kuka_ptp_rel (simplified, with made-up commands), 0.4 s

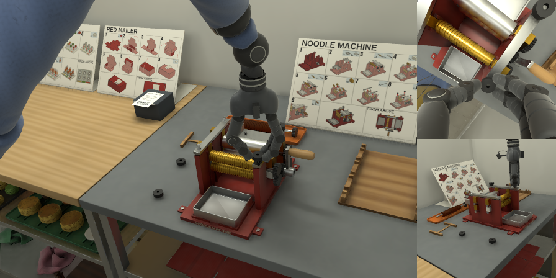R joints 11 139 -50 119 -39 28 -163, 341 -787 186, 0 0 -100, -4 -100 0, 19, tips 0 -21 176, 15 21 178, -15 22 178. Torso joints 660. Base. Camera -506 -666 760, 85 -1 -52, -7 -99 -11

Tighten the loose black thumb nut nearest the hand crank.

PTP_REL {A1 2.25, A2 -1.66, A3 0.73, A4 -0.30, A5 -3.54, A6 -0.58, A7 21.45}
GRIP(2.9)
SET_thumb({thumb_x 0.0, thumb_y 3.1, thumb_z -1.1})
SET_index({index_x 0.0, index_y -2.2, index_z -0.2})
SET_middle({middle_x 0.0, middle_y -2.6, middle_z -0.5})
